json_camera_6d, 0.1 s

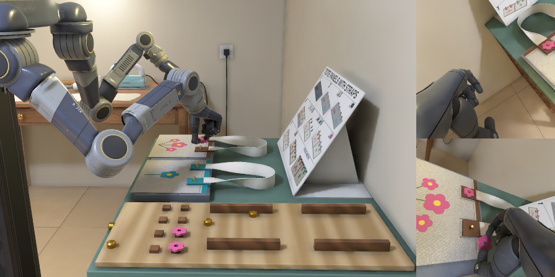R -16 13 1321, 1 95 30, 53 -26 80, 15, tips 17 26 107, 18 67 108, 6 44 64, -10 43 57, -22 42 52. L -113 -155 1629, 2 95 30, -100 0 6, 30, tips 16 -16 107, 16 -78 108, 6 -44 74, -10 -40 66, -21 -39 60. Base. Camera 473, -1 -95 -30
{"right": {"position": [-0.016, 0.013, 1.321], "rotation": [-0.846, -0.150, 0.511, 0.532, -0.262, 0.805], "gripper": 0.015, "thumb": [0.017, 0.026, 0.107], "index": [0.018, 0.067, 0.108], "middle": [0.006, 0.044, 0.064], "ring": [-0.010, 0.043, 0.057], "little": [-0.022, 0.042, 0.052]}, "left": {"position": [-0.113, -0.155, 1.629], "rotation": [-0.053, 0.305, -0.951, -0.998, 0.002, 0.056], "gripper": 0.030, "thumb": [0.016, -0.016, 0.107], "index": [0.016, -0.078, 0.108], "middle": [0.006, -0.044, 0.074], "ring": [-0.010, -0.040, 0.066], "little": [-0.021, -0.039, 0.060]}, "base": [0.000, 0.000, 0.000]}

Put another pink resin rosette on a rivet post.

{"right": {"position": [-0.012, 0.008, 1.359], "rotation": [-0.845, -0.150, 0.513, 0.534, -0.269, 0.802], "gripper": 0.000, "thumb": [0.017, 0.030, 0.105], "index": [0.019, 0.061, 0.105], "middle": [0.006, 0.044, 0.064], "ring": [-0.011, 0.043, 0.057], "little": [-0.021, 0.042, 0.051]}, "left": {"position": [-0.113, -0.155, 1.629], "rotation": [-0.053, 0.304, -0.951, -0.998, 0.002, 0.057], "gripper": 0.030, "thumb": [0.016, -0.015, 0.107], "index": [0.016, -0.078, 0.108], "middle": [0.006, -0.044, 0.074], "ring": [-0.010, -0.040, 0.066], "little": [-0.021, -0.039, 0.060]}, "base": [0.000, 0.000, 0.000]}
